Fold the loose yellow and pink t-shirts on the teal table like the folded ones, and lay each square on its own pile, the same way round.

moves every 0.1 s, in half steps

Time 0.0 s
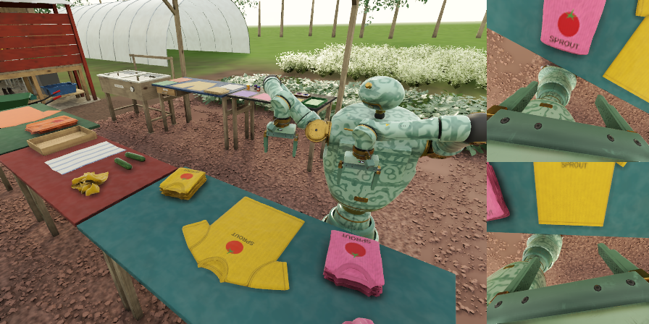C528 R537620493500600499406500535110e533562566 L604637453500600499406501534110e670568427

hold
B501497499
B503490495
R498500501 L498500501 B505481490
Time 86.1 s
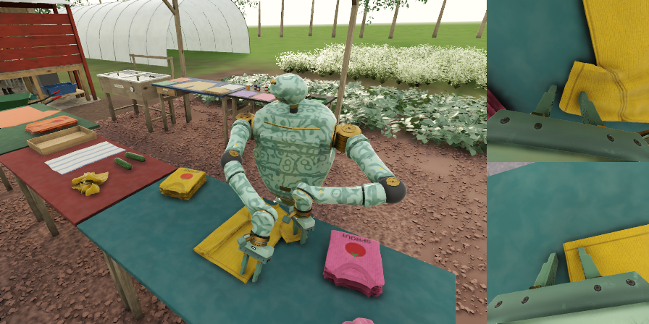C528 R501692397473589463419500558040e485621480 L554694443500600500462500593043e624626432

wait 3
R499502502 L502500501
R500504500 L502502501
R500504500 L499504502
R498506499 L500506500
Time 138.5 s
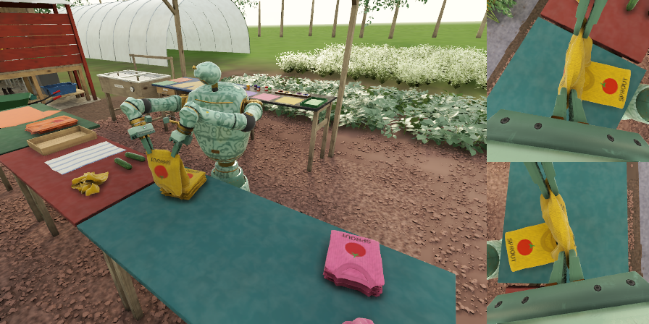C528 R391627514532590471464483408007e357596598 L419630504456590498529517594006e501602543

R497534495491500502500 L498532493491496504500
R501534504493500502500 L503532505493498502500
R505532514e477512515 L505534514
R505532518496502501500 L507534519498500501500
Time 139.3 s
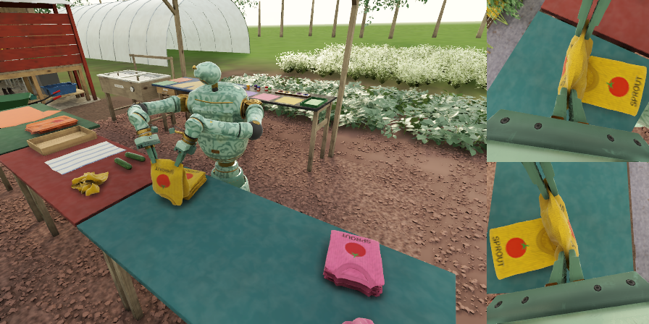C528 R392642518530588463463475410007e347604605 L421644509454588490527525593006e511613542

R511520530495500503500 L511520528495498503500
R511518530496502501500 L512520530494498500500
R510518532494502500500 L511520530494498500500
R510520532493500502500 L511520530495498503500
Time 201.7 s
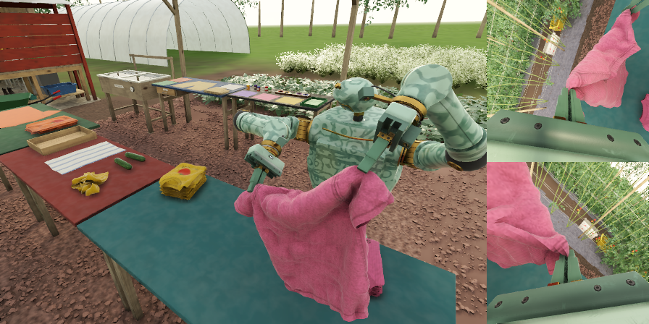C528 R504600397462551423425434493003e499586506 L559565359440568457534569564002e644574399

R484454512518484509500 L504508499501500498500
R487454511516484509500 L504510499
R492454508516484509500 L504510499502502499500
R492452506516482509500 L505508497
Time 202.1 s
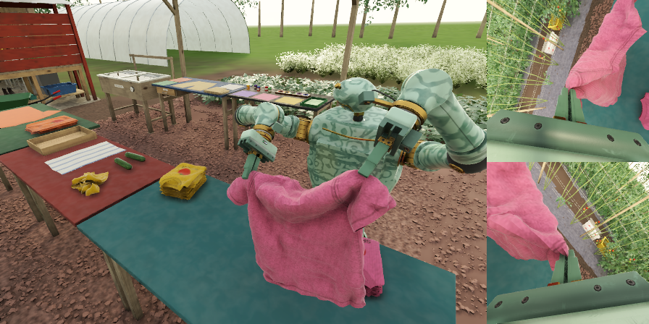C528 R501590400468559426431431476003e501581507 L559568358441569458535568564002e645576398

R492452506517482507500 L505508497502500499500
R494452507515482506500 L504508499
R494450507514482508500 L504508499501500498500
R496450505514482508500 L504508499
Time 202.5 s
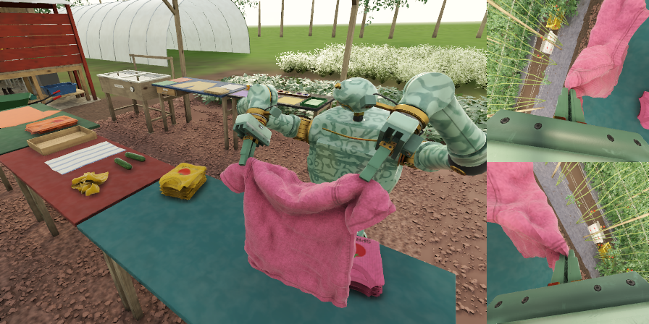C528 R499580401475566429440432459003e504577504 L560570357442570459535567565002e646577397

R499454504512484508500 L504508499502500499500
R499460502511486507500 L504506499
R499468502507488504500 L504504501
R499480502506492502500 L502502501
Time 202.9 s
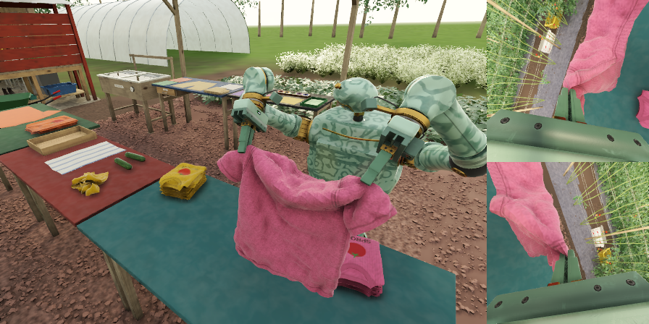C528 R499571401480571432448433446003e509572499 L561572357442571460536566566002e646577396

R499488502 L502502501
hold
hold
hold
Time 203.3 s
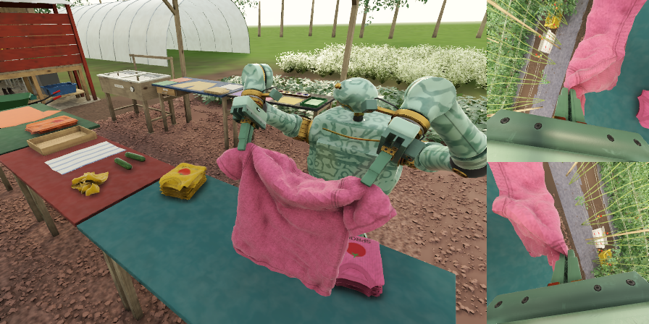C528 R499570401480571433449434445003e511571498 L561572357442571460536566566002e647578396

hold
hold
hold
L501496502
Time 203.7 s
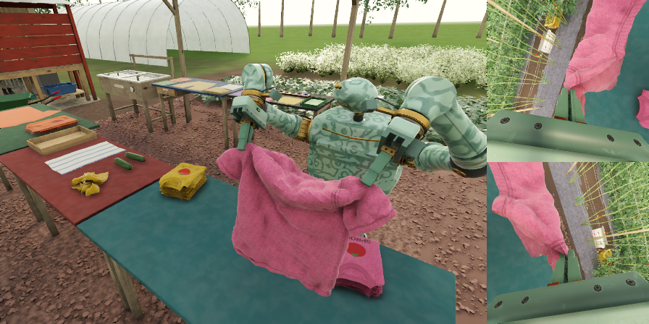C528 R499570401480571433449434445003e511571498 L561572357442571460536566566002e647578396

hold
L501498502
hold
R501498502500498500500
hold
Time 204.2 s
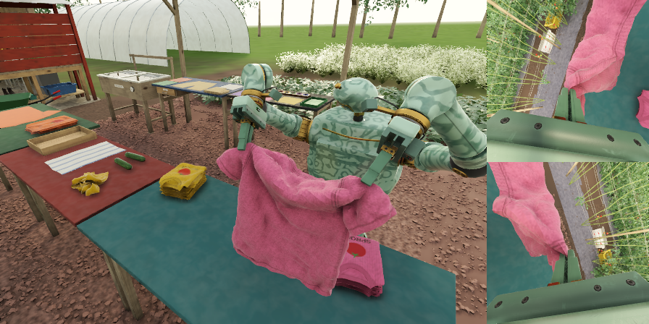C528 R499570401481571433449434445003e511571498 L561572357442571460536566566002e647578396

hold
hold
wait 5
R499498502 L502498501502502499500
R497498503501500498500 L504498499
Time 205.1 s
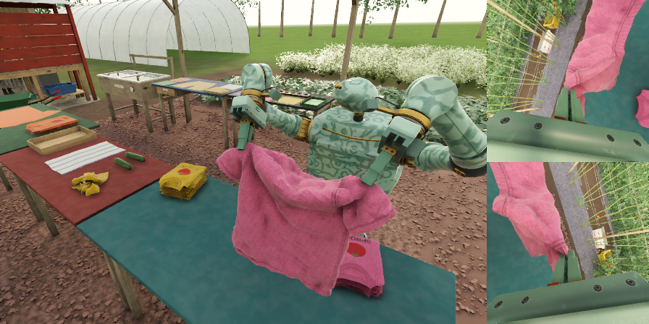C528 R499570401481571433449434445003e510572498 L561572357442572461537565566002e646578396

R495498505501498496500 L507498498504502499500
R494500507504498495500 L507498496504502499500
R496500507504498495500 L507498498504502499500
R496498505501500496500 L507500498504500499500
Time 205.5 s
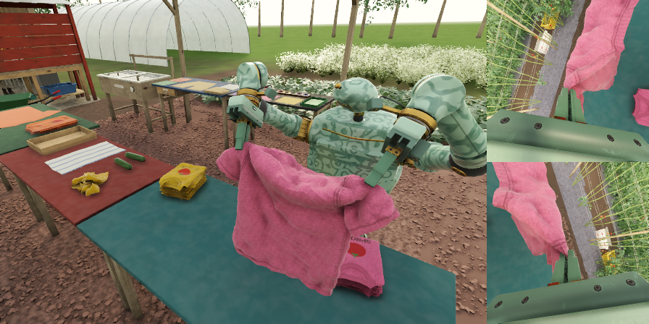C528 R497570402484573434447437443003e511572498 L562572356442573464538563568002e646577397

R495498505501500496500 L507498498506500500500
R494498507502498494500 L507498498506502500500
R494498507504498495500 L507498498504502499500
R496498505503498497500 L507500496504502499500
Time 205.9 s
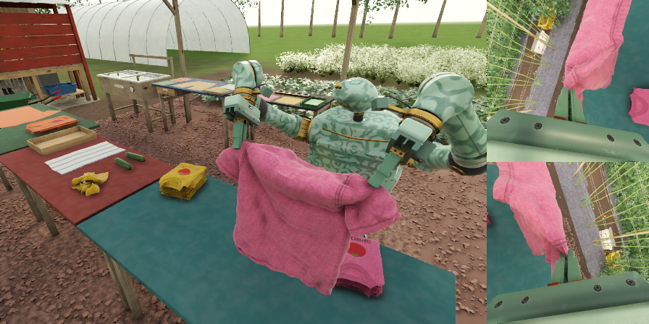C528 R496570403488575435446440441003e511571497 L564572355442575468539560570002e646577397

R496498505501498496500 L507498496504502499500
R495500505502498494500 L507498498504502499500
R494500507 L507498498504502499500
R494498507503500497500 L507498498504502499500
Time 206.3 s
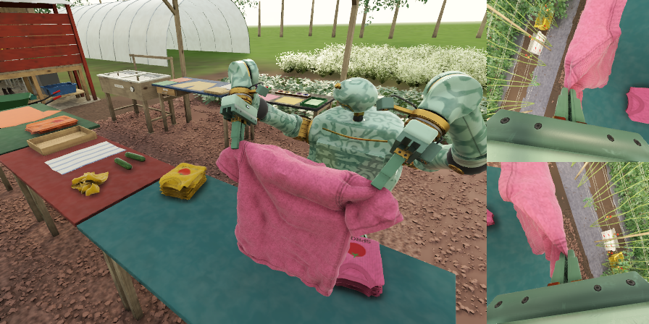C528 R494570404491576436445442440003e512571497 L565572354442576472540557572002e645576397

R496498507504498495500 L509498496506502500500
R496498505502498494500 L509498496
L505498497504500499500
R499498504 L502498501502500499500
